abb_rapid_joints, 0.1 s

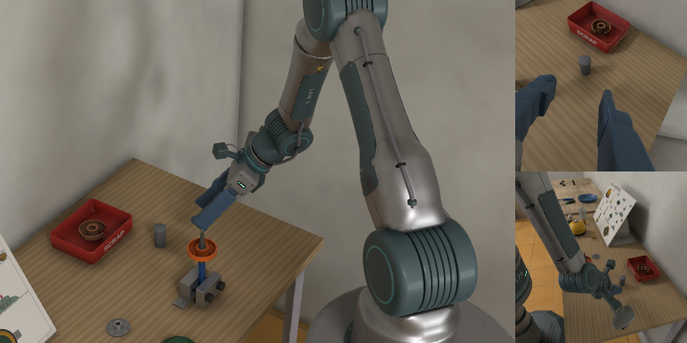R joints 26 47 113 85 37 39, 585 -108 79, 46 44 -77, 61 -79 -8, 63. Torso joints 255. Base. Camera -382 804 1168, 54 -59 -60, -71 -70 5
MoveAbsJ [26.2,46.7,113.3,84.9,37.0,39.3], vmax, fine, tool0;
g_MoveTo 62.7;
Set_torso [255.0];
Set_base [0.0,0.0,0.0];

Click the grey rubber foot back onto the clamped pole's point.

MoveAbsJ [22.0,48.5,111.0,85.2,36.6,40.5], vmax, fine, tool0;
g_MoveTo 65.7;
Set_base [0.2,0.0,0.0];
